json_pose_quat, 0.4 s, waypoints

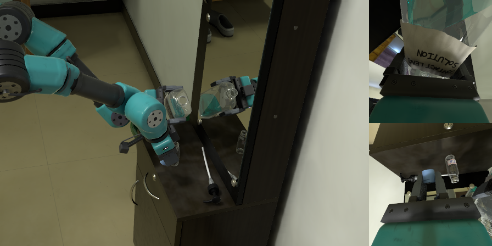R 893 -71 92, 40 8 -91, -20 98 0, 22. L 945 102 138, 100 4 2, -4 74 67, 84. Camera 643 -1311 1254, 17 75 -63, 98 -16 8
{"right": {"position": [0.893, -0.071, 0.092], "rotation": [0.205, -0.097, 0.974, 0.022], "gripper": 0.022}, "left": {"position": [0.945, 0.102, 0.138], "rotation": [0.662, 0.241, 0.656, 0.271], "gripper": 0.084}}

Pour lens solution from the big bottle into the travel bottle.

{"right": {"rotation": [0.206, -0.097, 0.974, 0.022], "gripper": 0.016}, "left": {"position": [0.936, 0.085, 0.119], "rotation": [0.632, 0.367, 0.601, 0.324], "gripper": 0.078}}
